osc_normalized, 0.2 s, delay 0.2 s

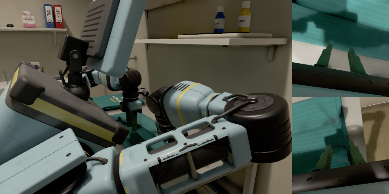R 471 -63 864, 37 1 -93, 1 -100 0, 40. L 411 182 875, 1 0 -100, 0 -100 0, 39. Base. Camera 55 -555 1236, 48 83 -27, 86 -50 0

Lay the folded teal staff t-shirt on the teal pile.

[0.000, 0.034, 0.000, 0.000, 0.000, 0.000, 0.28, 0.000, 0.000, 0.000, 0.000, 0.000, 0.000, 0.28, 0.000, -0.041, 0.000]
